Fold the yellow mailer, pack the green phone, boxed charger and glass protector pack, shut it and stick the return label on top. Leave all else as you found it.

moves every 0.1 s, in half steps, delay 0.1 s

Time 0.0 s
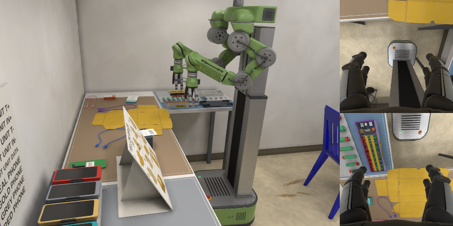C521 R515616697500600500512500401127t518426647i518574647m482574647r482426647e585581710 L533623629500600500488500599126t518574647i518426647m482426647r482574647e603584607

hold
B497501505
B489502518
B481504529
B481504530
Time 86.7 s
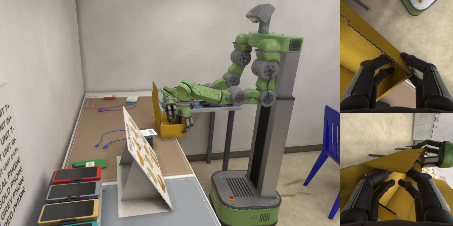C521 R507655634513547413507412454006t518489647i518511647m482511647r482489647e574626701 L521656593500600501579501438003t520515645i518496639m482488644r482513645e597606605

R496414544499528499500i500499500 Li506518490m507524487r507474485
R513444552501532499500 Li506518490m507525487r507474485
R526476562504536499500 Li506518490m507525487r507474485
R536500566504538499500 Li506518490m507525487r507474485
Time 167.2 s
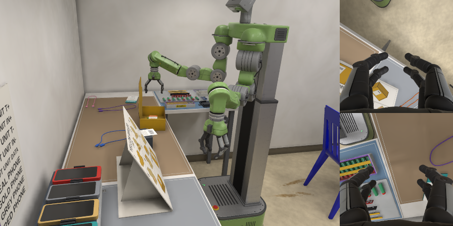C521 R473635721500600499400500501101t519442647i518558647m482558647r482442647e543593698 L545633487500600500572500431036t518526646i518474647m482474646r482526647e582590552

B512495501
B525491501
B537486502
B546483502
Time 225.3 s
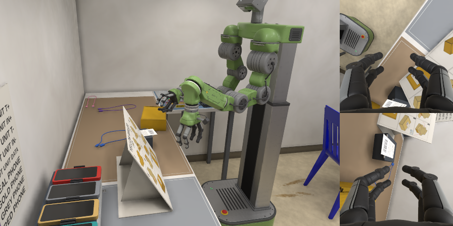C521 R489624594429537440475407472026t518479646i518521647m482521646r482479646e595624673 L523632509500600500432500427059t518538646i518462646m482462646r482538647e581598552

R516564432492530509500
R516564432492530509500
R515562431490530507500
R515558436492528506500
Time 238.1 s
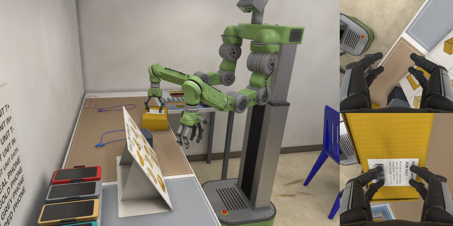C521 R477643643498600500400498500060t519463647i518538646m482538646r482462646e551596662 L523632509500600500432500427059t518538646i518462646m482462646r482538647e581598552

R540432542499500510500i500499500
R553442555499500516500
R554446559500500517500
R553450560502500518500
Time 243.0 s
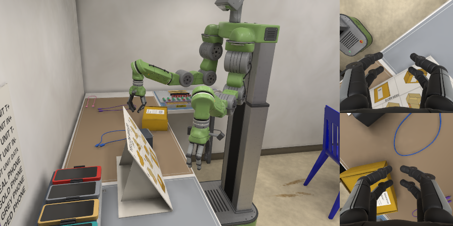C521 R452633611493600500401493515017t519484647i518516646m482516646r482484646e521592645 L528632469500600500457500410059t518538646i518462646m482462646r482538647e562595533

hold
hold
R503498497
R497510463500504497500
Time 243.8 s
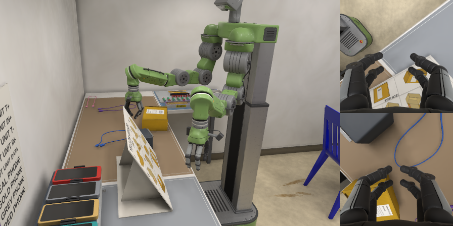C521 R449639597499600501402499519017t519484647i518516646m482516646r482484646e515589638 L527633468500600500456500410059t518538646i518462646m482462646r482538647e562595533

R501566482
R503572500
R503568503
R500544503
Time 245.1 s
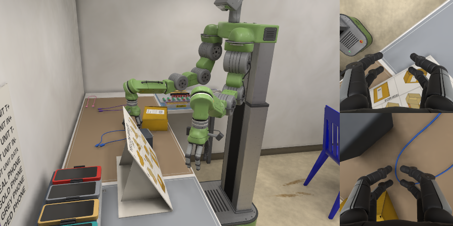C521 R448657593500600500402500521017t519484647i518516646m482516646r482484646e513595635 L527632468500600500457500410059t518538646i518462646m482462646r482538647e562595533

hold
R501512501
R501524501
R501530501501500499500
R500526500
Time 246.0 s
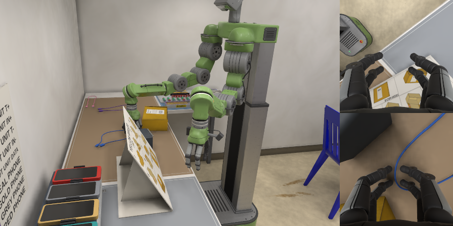C521 R448662592500600500402500521016t519484646i518516646m482516646r482484646e513596634 L527632468500600500456500410059t518538646i518462646m482462646r482538647e562595533

Rt500505500i500496500m500496500r500504500
hold
Rt500505500i500496500m500496500r500504500
Rt500505499i500496500m500496500r500504500
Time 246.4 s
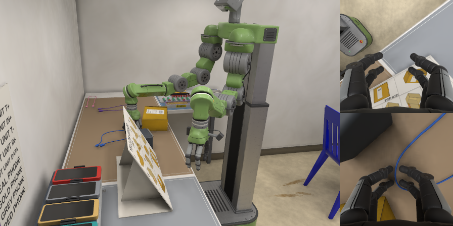C521 R448662592500600500402500521011t519487647i518513646m482513646r482487646e513597634 L527632468500600500457500410059t518538646i518462646m482462646r482538647e562595533

Rt500506499i500496500m500496500r500504500
Rt500506499i500496500m500496500r500504500
Rt500504500i500496500m500496500r500504500
Rt500504500i500496500m500496500r500505500
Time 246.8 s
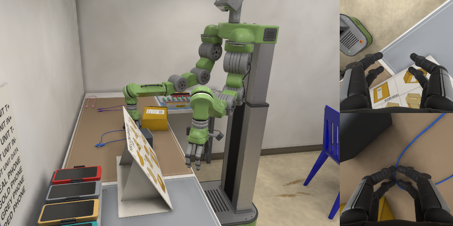C521 R448662592500600500402500521000t519493646i518509646m482509646r482491646e513597634 L527632468500600500457500410059t518538646i518462646m482462646r482538647e562595533

Rt500504500i500495500m500496500r500505500
Rt500505500i500495500m500495500r500505500
Rt500505500i500494500m500494500r500506500
Ri500493499m500494499r500507499
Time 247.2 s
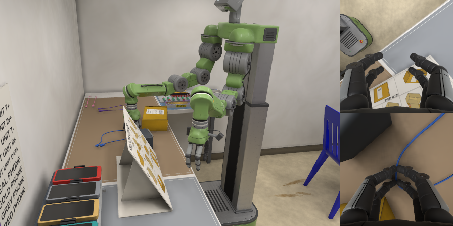C521 R448662592500600500402500521000t519496647i518508648m482506647r482493647e513597634 L527632468500600500457500410059t518538646i518462646m482462646r482538647e562595533

Rt500505498i500493497m500494497r500507497
Rt500510495i500486493m500486493r500514493
R501506504t500514493i500479490m500480490r500520490
R493504510500494500500t500515492i500478489m500479489r500521489
R486504517500488500500
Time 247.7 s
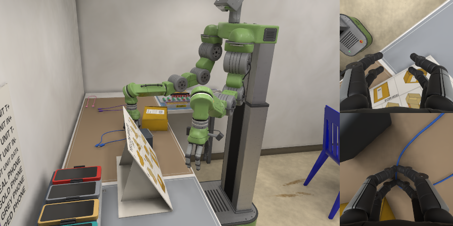C521 R447662592500600500402500520000t519497648i518507648m482505648r482495648e513597634 L527632468500600500457500410059t518538646i518462646m482462646r482538647e562595533

R479504521500484500500 L500498503
R478504523500484500500
R476504524500484500500
R476504524501484501500
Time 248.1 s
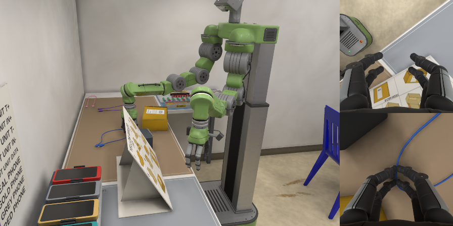C521 R443662596500600500400500510000t519497648i518507648m482505648r482495648e510596635 L527632468500600500457500410059t518538646i518462646m482462646r482538647e562595533

R478504523501484501500
R479504521500486500500t500514493m500480490
R486504517500490500500t500508495i500485493m500487493r500514493
R494502509t500497498i500498497m500500497r500501497
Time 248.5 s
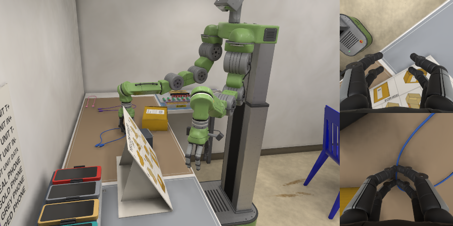C521 R439662599500600500400500501000t519497648i518507648m482505648r482495648e507595636 L527632468500600500457500410059t518538646i518462646m482462646r482538647e562595533

Rt500490499i500506499m500508499r500492499
Rt500489499i500509499m500510499r500490499
R503500503500500500500t500492500i500507500r500490500
Rt500495500i500506500m500504500r500493500
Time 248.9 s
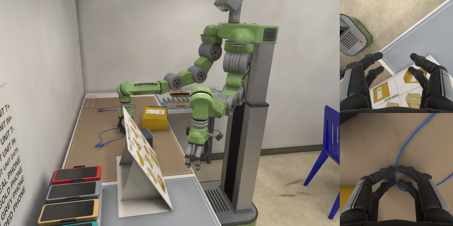C521 R438663600500600500400500499009t519487646i518512646m482512646r482488646e506595636 L527632468500600500456500410059t518538646i518462646m482462646r482538647e562595533

R503496503t500497501i500505501r500494501
R501478501t500497501
R501458501i500501500r500498500
R501440501t500497500i500502500m500503501r500498500
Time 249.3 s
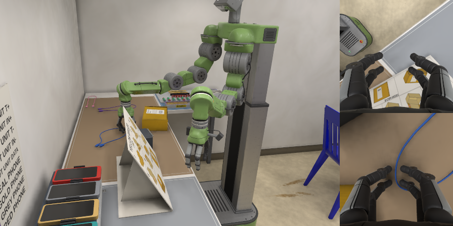C521 R438661600500600500400500499017t519483647i518516647m482514646r482482647e506595636 L527632468500600500457500410059t518538646i518462646m482462646r482538647e562595533

R503432503t500493500i500507500m500509501r500494500
R501420501t500490500i500511500m500513500r500491500
R501412501r500492500
R501408501e493454496
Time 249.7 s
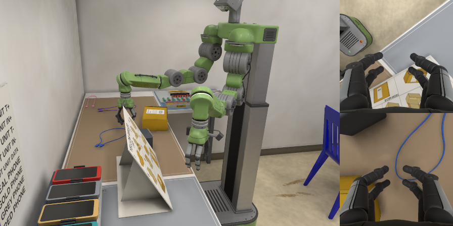C521 R438648600499600500400499499030t519476647i518522647m482522647r482477647e507589636 L527632468500600500457500410059t518538646i518462646m482462646r482538647e562595533

R501412501e490456496
R503442503i500501500
hold
hold
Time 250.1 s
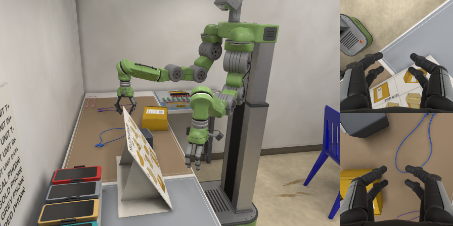C521 R438631600500600500400500499040t519472647i518528647m482528646r482472647e506581636 L527632468500600500456500410059t518538646i518462646m482462646r482538647e562595533

R500498503
hold
hold
hold
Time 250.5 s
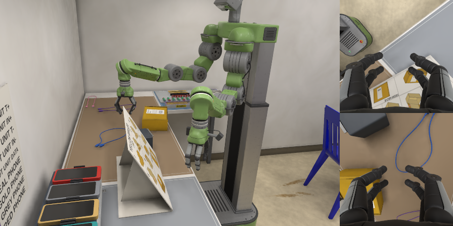C521 R438631600500600500400500499040t519472647i518528647m482528646r482472647e505581636 L527632468500600500456500410059t518538646i518462646m482462646r482538647e562595533

hold
hold
hold
hold
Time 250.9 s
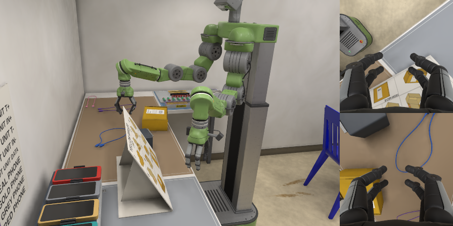C521 R438631600500600500400500499040t519472647i518528647m482528646r482472647e505581636 L527632468500600500457500410059t518538646i518462646m482462646r482538647e562595533

hold
hold
hold
hold
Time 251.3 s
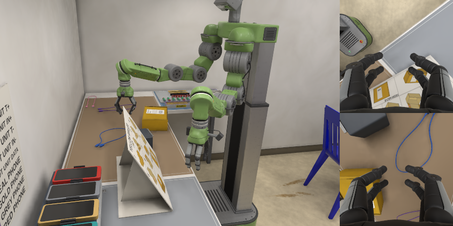C521 R438631600500600500400500499040t519472647i518528647m482528646r482472647e505581636 L527632468500600500457500410059t518538646i518462646m482462646r482538647e562595533

done
